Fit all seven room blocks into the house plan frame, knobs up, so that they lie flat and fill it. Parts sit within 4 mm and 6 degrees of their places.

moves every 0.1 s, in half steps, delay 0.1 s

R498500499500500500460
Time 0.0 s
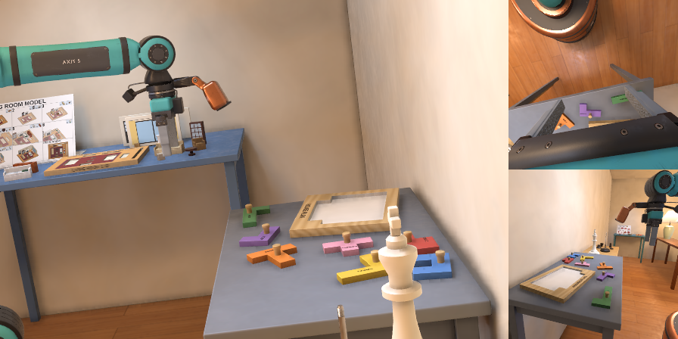C512 R436582727500600500504500600110

R501504498501498498460
R507510495500498496460
R524526486501494487460
R544546475499488477500
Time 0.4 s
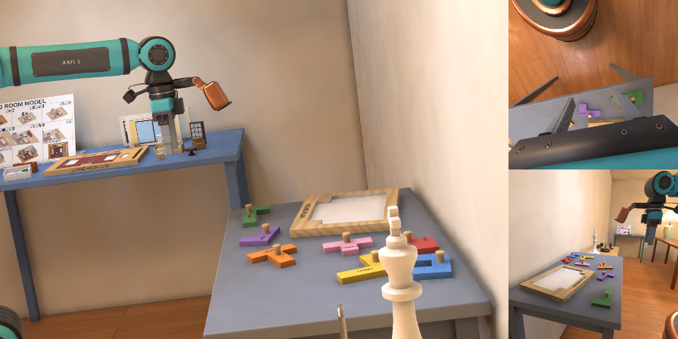C512 R437583726501600500503500600058

R564564465501482466500
R576576458502478460500
R583580455502476455500
R586582454503476454500
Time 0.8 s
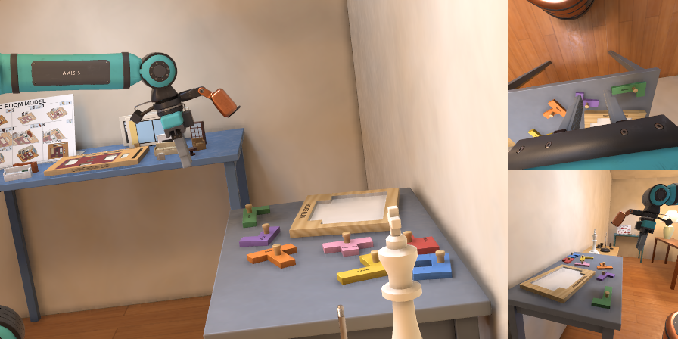C512 R445591722515599501495499600039

R586582454506476453500
R586582454508476454500
R585582456509476455500
R584580458509476455500
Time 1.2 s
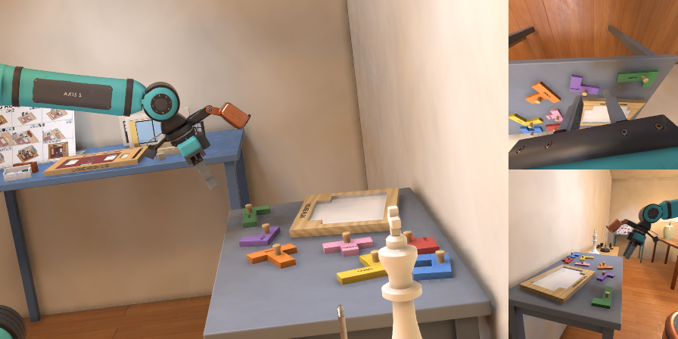C512 R461606714540591509479499598039

R576574460510478458500
R566564464510482462500
R549548470509488473500
R532532479505492482500
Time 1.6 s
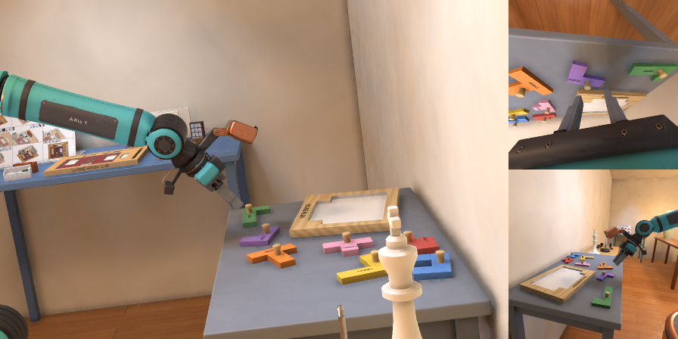C512 R473617708557580520468500595039

R516516488501496489500
R506506494501498494500
hold
hold
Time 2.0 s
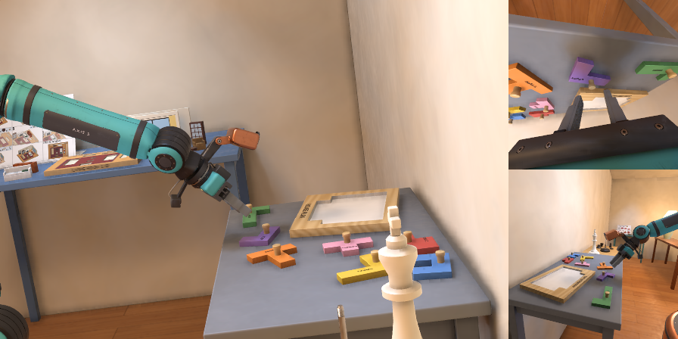C512 R476620706561576523465500594039

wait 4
R497500501
hold
hold
R503506499
R511514501
R522526506
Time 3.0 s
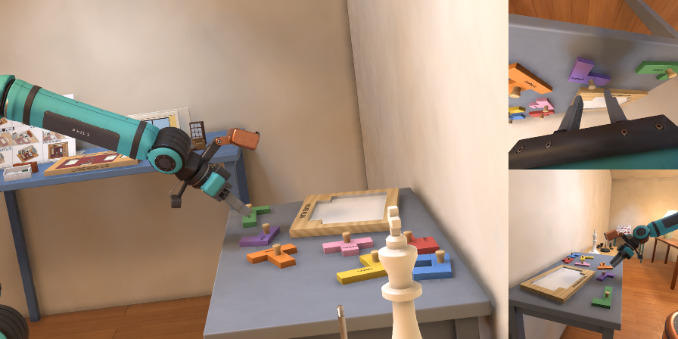C512 R476620706562575523465500594039

R532536509
R537544512
R536546513
R536544513
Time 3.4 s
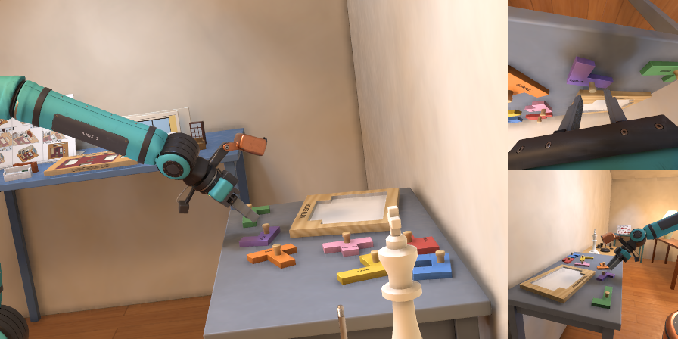C512 R480625707561575523465500594039

R532540513
R525530509
R517520507
hold
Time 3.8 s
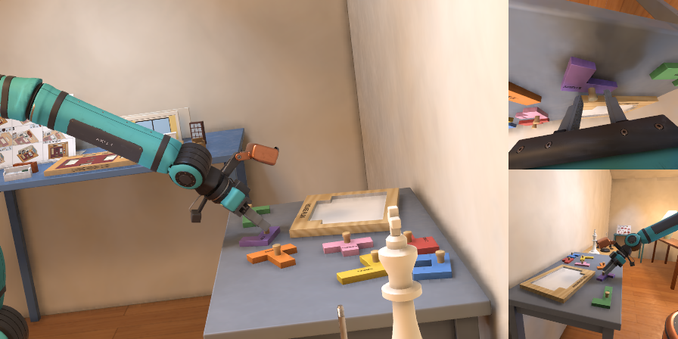C512 R486631709561575523465500594039

hold
hold
hold
R498500499500500500461
hold
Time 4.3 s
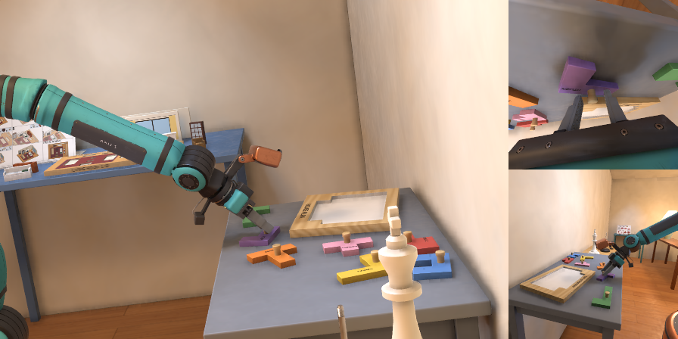C512 R487633710562575523465500594039

hold
hold
R499494502
R500482500
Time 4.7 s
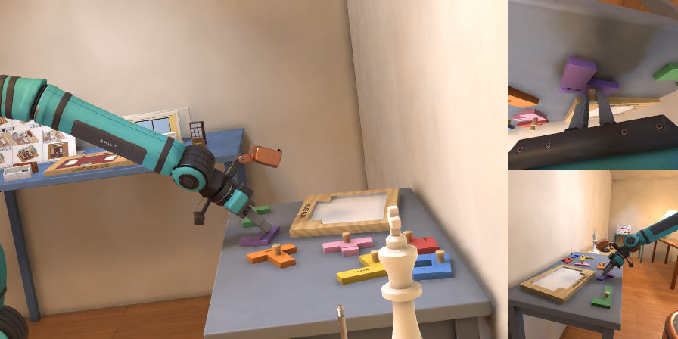C512 R487633710561575523465500594016

R512462502
R533442507
R564438513500498500500
R595452519500496500500
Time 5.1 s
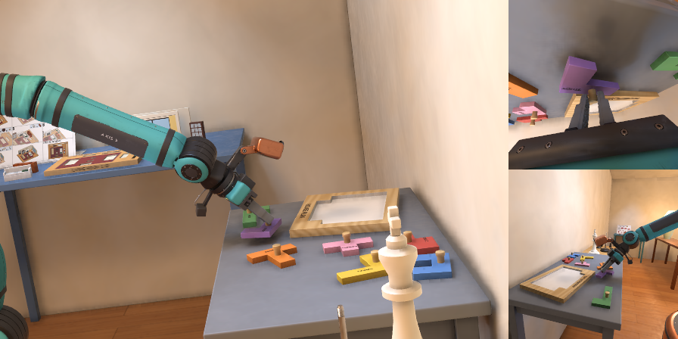C512 R490627710561576523465500594016

R618470523500494500500
R630486526501494498500
R636494528501494498500
R636498528499494497500
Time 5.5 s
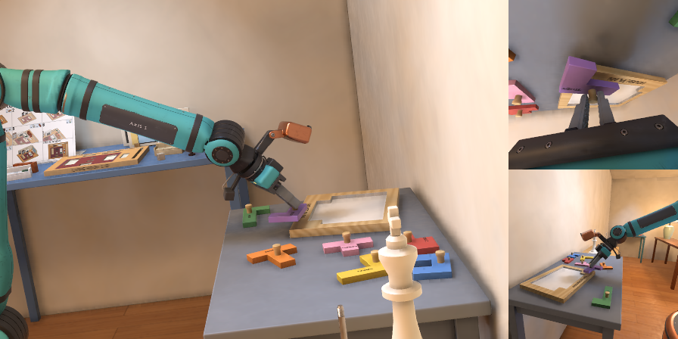C512 R508622714560576525462500593016

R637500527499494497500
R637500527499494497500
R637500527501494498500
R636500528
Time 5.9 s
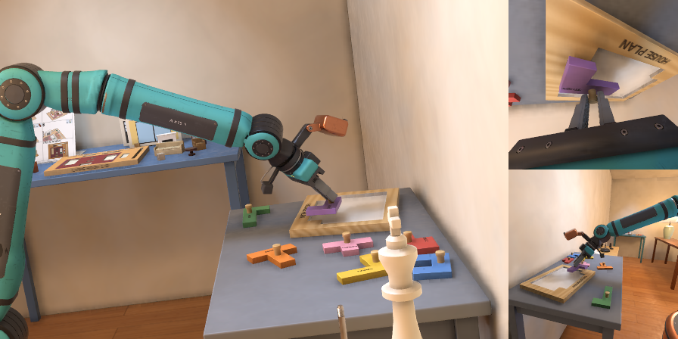C512 R531622718560576526459500591016

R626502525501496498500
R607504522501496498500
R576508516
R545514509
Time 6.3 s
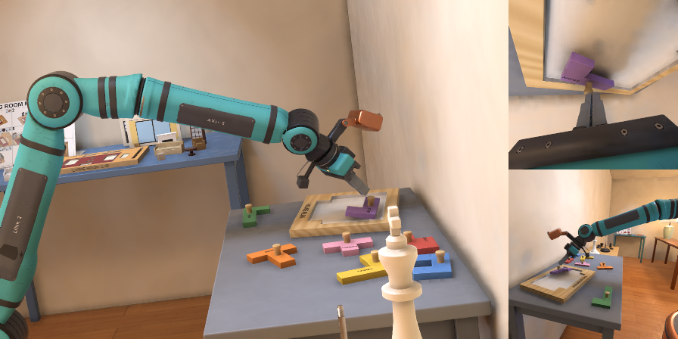C512 R550622722559576528457500590000

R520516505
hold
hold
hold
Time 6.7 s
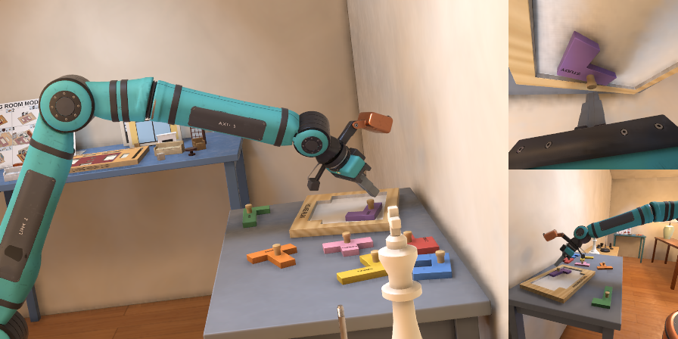C512 R554624723559575528456500590000

R498500499500500500538
R497498498
R490496497498502495500
R482496492498506487500
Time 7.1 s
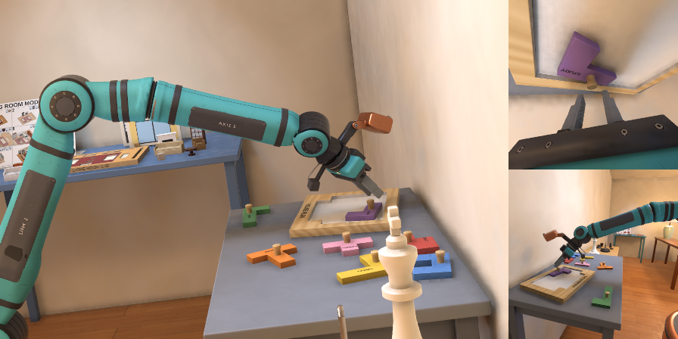C512 R554624723559575528456500590038

R471494486496510482500
R464496482496512479500
R469496485496510482500
R476498489498506487500
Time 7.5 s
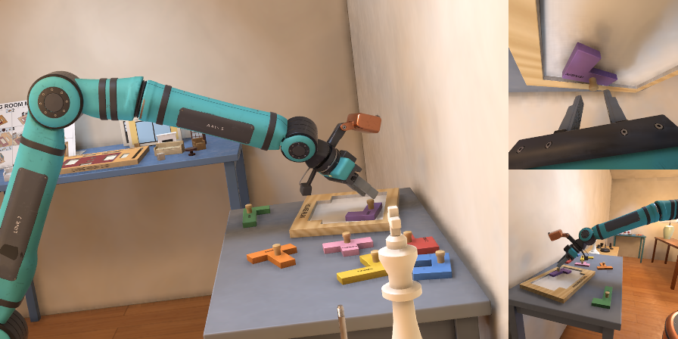C512 R550623721567570524461505592038

hold
hold
hold
hold
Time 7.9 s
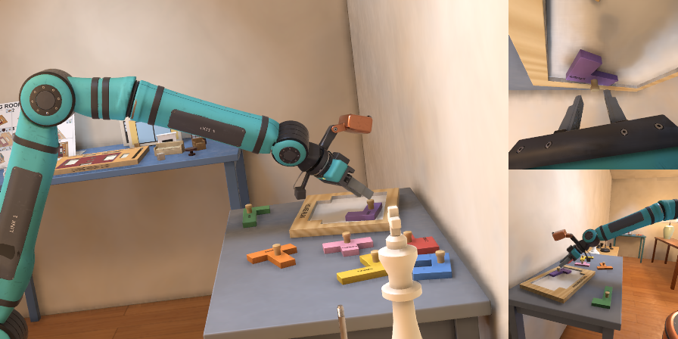C512 R548623720570567522463508593038

R502508504502506504500
R505516507507510508500
R512528511509514512500
R516534512509514512500
R516530509
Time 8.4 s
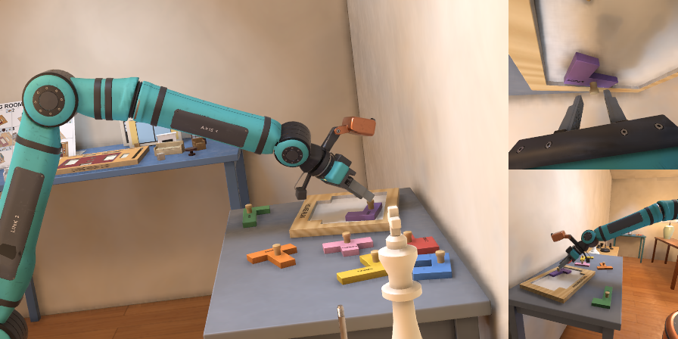C512 R549626721569569521467504594038

R512524507
hold
hold
hold
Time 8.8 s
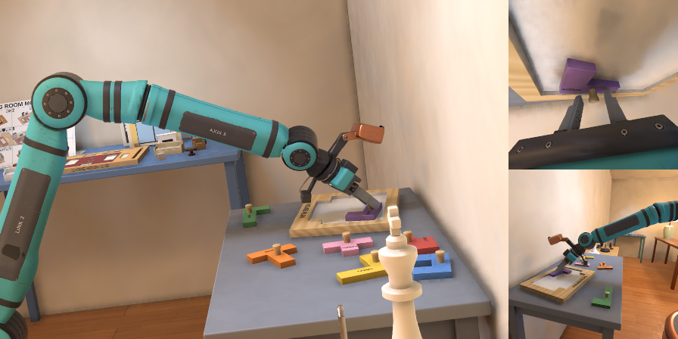C512 R552630722567571520471500596038

hold
R497500501500500500462
hold
hold
hold
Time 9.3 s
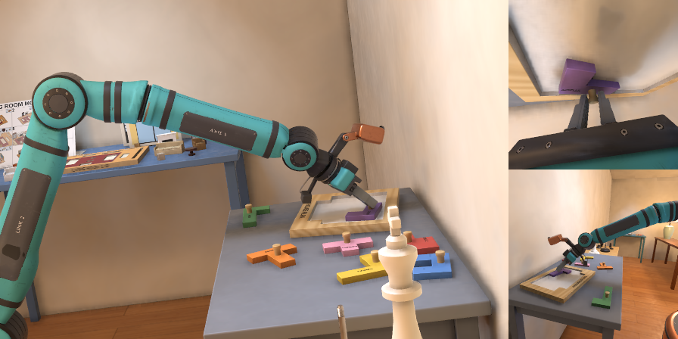C512 R552630722567571520471500596018

R498492499
R498482499
R502466501500496500500
R508452502500490500500
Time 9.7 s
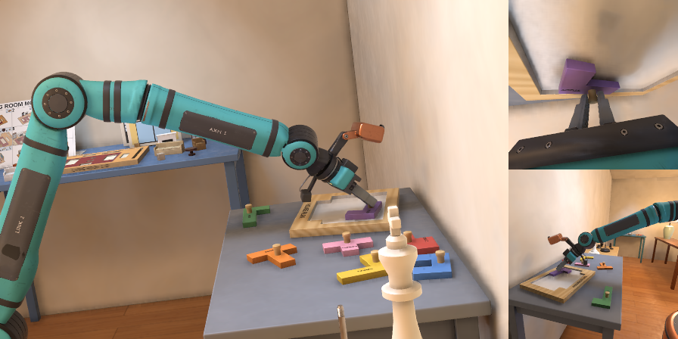C512 R552629722567571520471500596016

R513454505500486500500
R516470504500482500500
R513490505501484498500
R510510503501488498500
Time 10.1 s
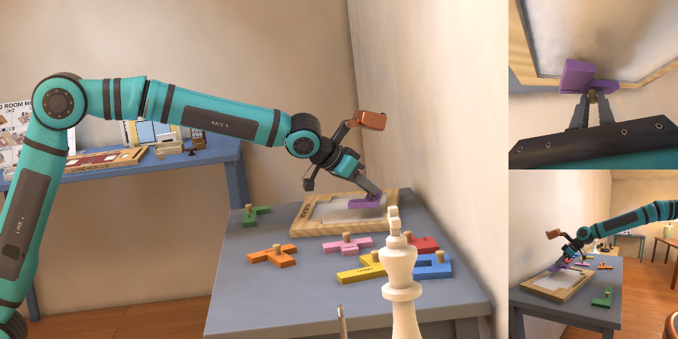C512 R554622723565572525464501593016

R503516502
R500516500500496500500
R498510499
hold
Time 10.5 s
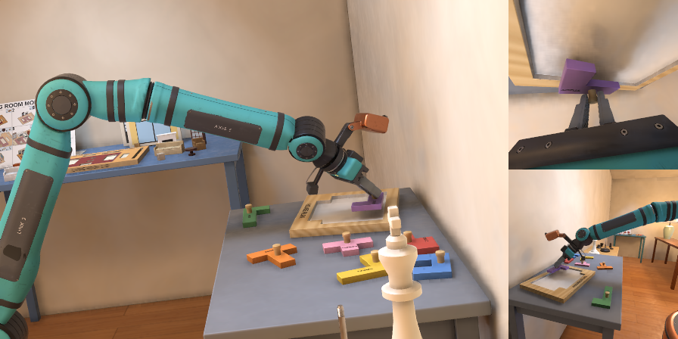C512 R555624723565571528460500592016

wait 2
R500502500
R500506500
R500514500
R498520499
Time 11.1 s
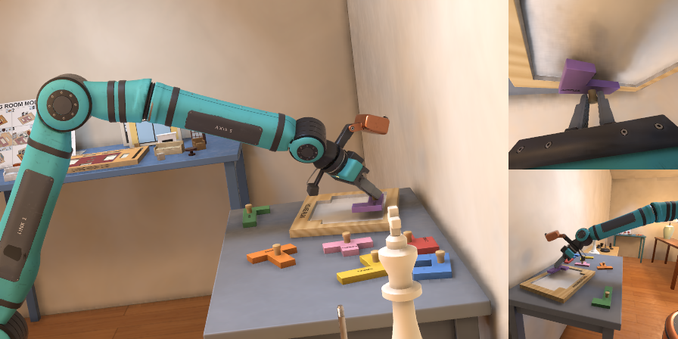C512 R555625723564571528459500591016

R498524499
R498524499
R501518498
hold
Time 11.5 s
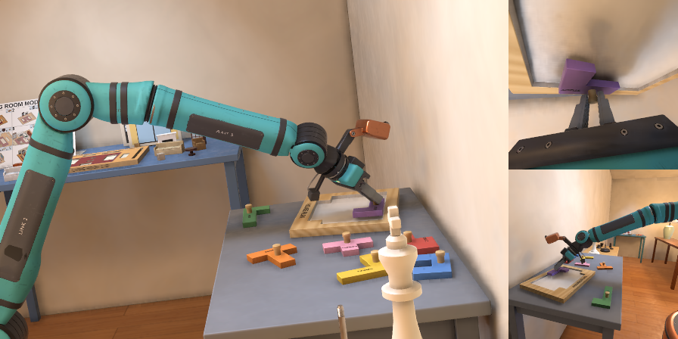C512 R555628723564571528460500591016

R501504498
hold
hold
R500500500500500500522
hold
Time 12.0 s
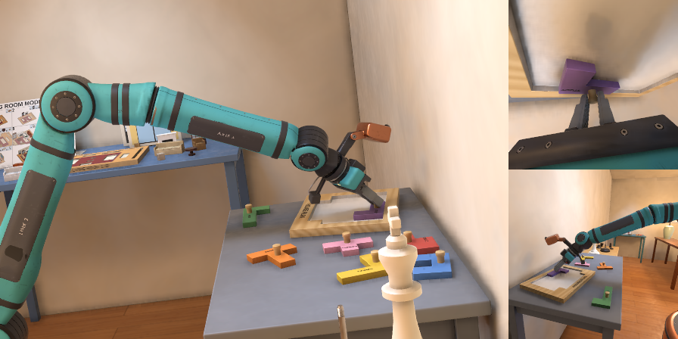C512 R555630723564571528459500591016

hold
hold
R495494497
R490482494
R483468477
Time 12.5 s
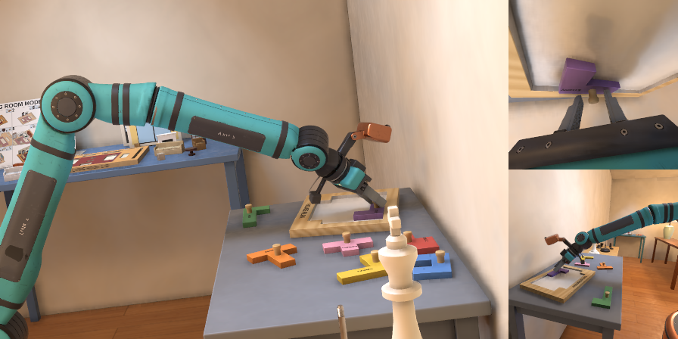C512 R556630723564571528460500591038

R476456449500496500500
R470458414500494500500
R468470386500490500500
R470484366500488500500
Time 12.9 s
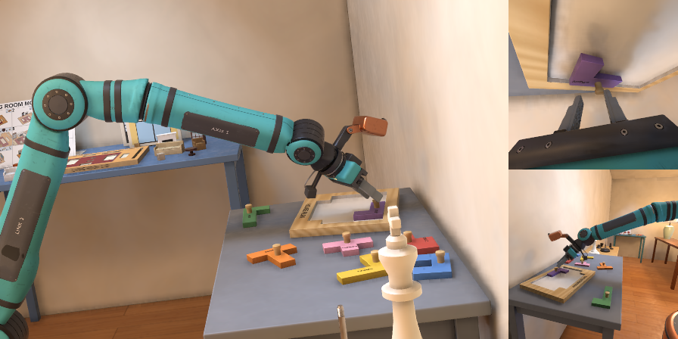C512 R552624717564571529458500591038

R472494355500486500500
R474500352500486500500
R472500351500486500500
R472500351500488500500
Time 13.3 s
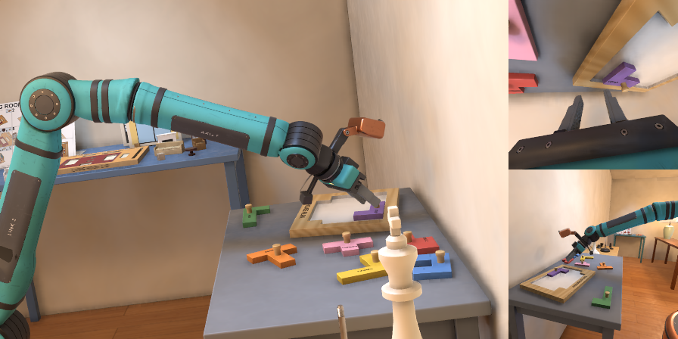C512 R548622695562571534452500588038

R472500351500488500500
R472500351500488500500
R472500351499486502500
R474502352499486502500
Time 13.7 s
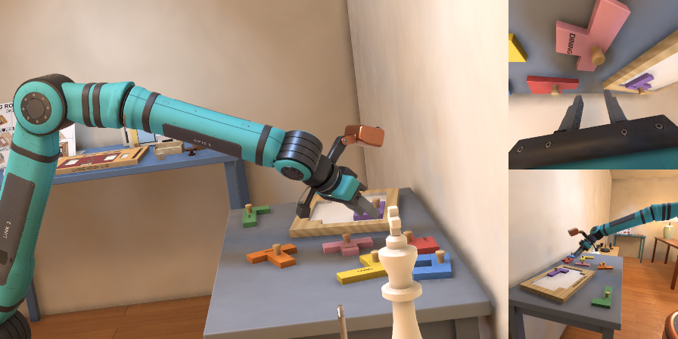C512 R544622671559571538446500584038

R474504352499486502500
R473506356500488500500
R473510365500488500500
R478508389500490500500
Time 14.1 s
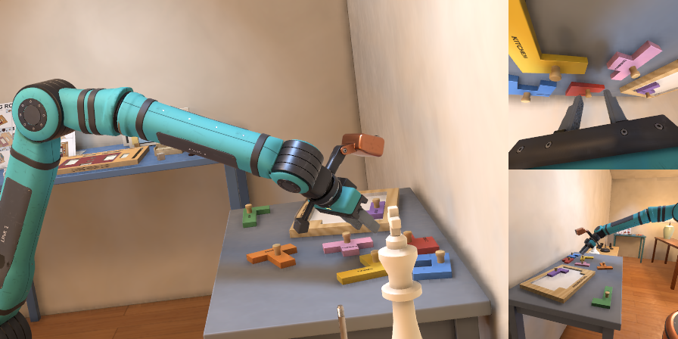C512 R539623647556572542439500580038

R483506421
R492504454
hold
R497498494
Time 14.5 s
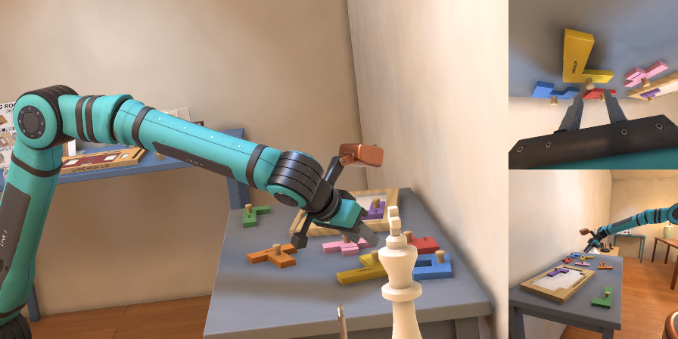C512 R537624632554571545436500577038

hold
hold
hold
R502506504
